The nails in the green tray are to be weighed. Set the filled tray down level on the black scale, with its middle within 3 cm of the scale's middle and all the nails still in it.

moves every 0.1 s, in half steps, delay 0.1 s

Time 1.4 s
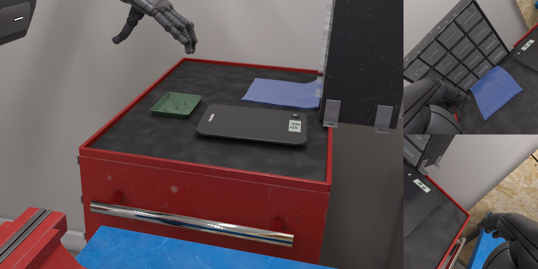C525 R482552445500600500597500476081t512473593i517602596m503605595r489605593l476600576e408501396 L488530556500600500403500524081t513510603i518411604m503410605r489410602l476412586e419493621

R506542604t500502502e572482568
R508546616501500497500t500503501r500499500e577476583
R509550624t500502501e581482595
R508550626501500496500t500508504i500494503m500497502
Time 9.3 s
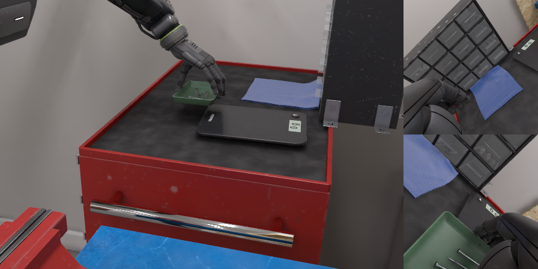C525 R506588494504600499597496475081t512488603i518589604m503586606r489587602l476582588e443515441 L488530556500600500403500524081t513510603i518411604m503410605r489410602l476412586e419493622

R598496434
R598498434
R594504436t498518503i500489503r500493501
R580514445
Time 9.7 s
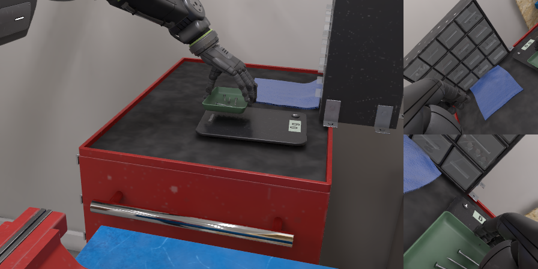C525 R521588484504600499597496475081t512488603i518589604m503586606r489587602l476582588e444520441 L488530556500600500403500524081t513510603i518411604m503410605r489410602l476412586e419493622

R563524457
R539530472
R520530485499500498500
R506522494
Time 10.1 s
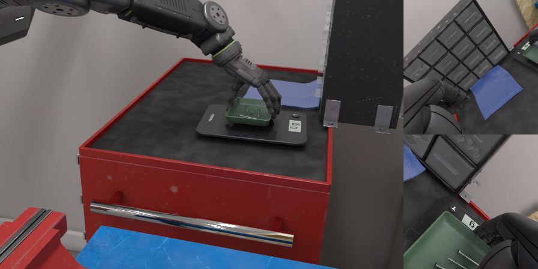C525 R530592479504600499597496475081t513488603i518589604m503586606r489587602l476582588e444527444 L488530556500600500403500524081t513510603i518411604m503410605r489410602l476412586e419493622

R501516497
hold
hold
hold
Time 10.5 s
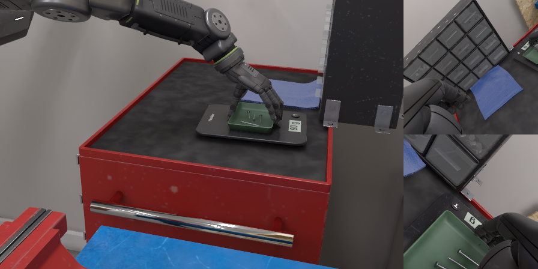C525 R531594479504600499597496475081t513488603i518589604m504586606r489587602l476582588e445528445 L488530556500600500403500524081t513510603i518411604m503410605r489410602l476412586e419493622

hold
Rt499508502i500494502m500495500r500496501
Rt501500500i500499500m500499500r500500501
Rt500499500i500501499m500501500r500501500l500501499
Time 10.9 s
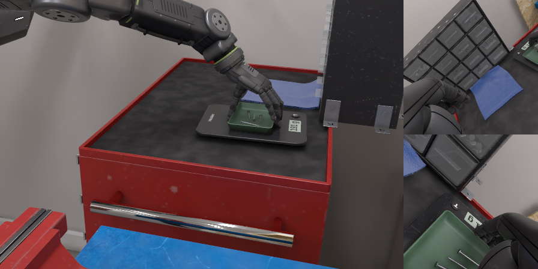C525 R531594479504600499597496475081t513487602i518590604m503586605r489587602l476582588e445528445 L488530556500600500403500524081t513510603i518411604m503410605r489410602l476412586e419493622

Rt500499500i500501499m500502500r500502500l500502499
Rt500499500i500503499m500502500r500502500l500503498
Rt500499500i500503499m500503500r500503500l500504498
Rt500494496i500508495m500508496r500508496l500510494
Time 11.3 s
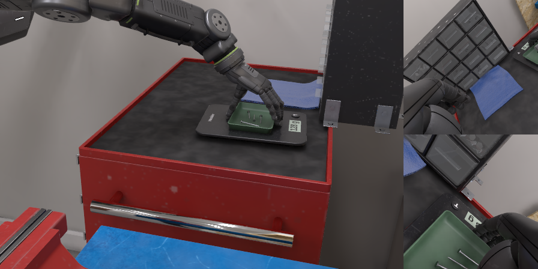C525 R531595479504600499597496475081t513485601i518593602m503589605r489590602l476585586e445528445 L488530556500600500403500524081t513510603i518411604m503410605r489410602l476412586e419493622

Rt500490494i500512492m500513493r501509495l499515489
Rt500493495i500510493r501508495l499513490
Ri500504497r500506496
Rt499500499i500499501m500502498l500501499
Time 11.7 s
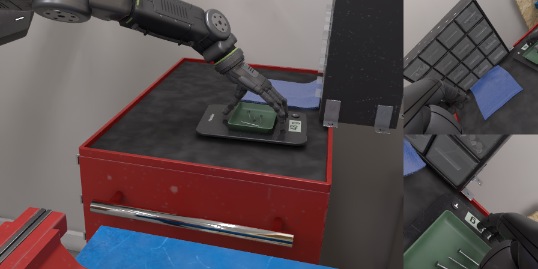C525 R531595479504600499597496475081t513476596i518603595m503601599r490600596l475601575e445528445 L488530556500600500403500524081t513510603i518411604m503410605r489410602l476412586e419493622

Rt500501499l501498502
R495492498t500501500
R495482498
R495462498
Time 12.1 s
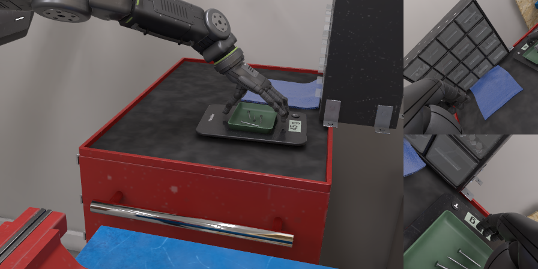C525 R530594479504600499597496475081t513477596i518602597m503601598r489602595l476599577e445528445 L488530556500600500403500524081t513510603i518411604m503410605r489410602l476412586e419493622

R492442496
R475424494
R446416491
R427418489
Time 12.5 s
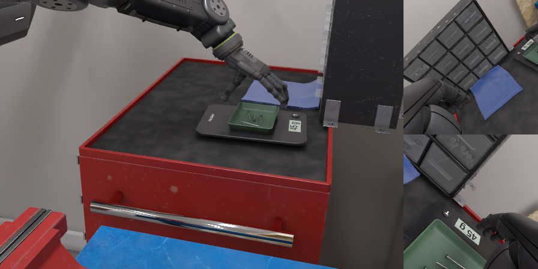C525 R528584478505600499597495475081t513477596i518602597m503601598r489602595l476599577e443520440 L488530556500600500403500524081t513510603i518411604m503410605r489410602l476412586e419493622

R420430488
R426444487
R437458490
R455472492
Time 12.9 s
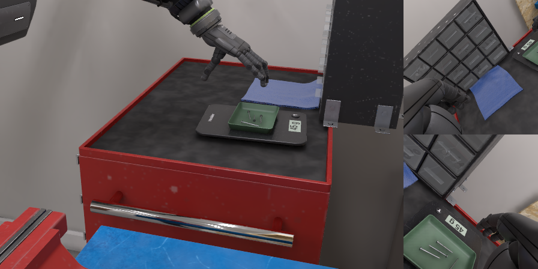C525 R516574477505600499597495475081t513477596i518602597m503601598r489602595l476599577e439510431 L488530556500600500403500524081t513510603i518411604m503410605r489410602l476412586e419493622

R473482495
hold
hold
hold
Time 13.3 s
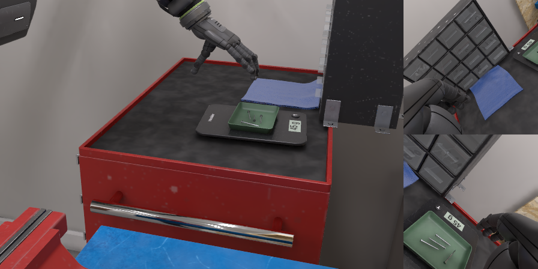C525 R513572476504600499597495475081t513477596i518602597m503601598r489602595l476599577e438508429 L488530556500600500403500524081t513510603i518411604m503410605r489410602l476412586e419493622

hold
hold
hold
hold
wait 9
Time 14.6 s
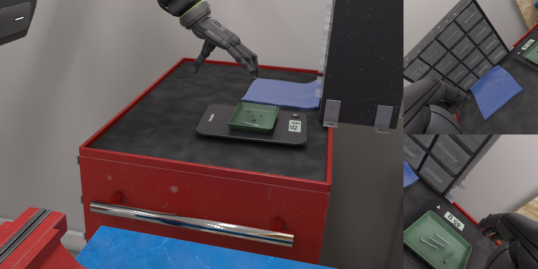C525 R513572476504600499597496475081t513477596i518602597m503601598r489602595l476599577e438508429 L488530556500600500403500524081t513510603i518411604m503410605r489410602l476412586e419493622

hold
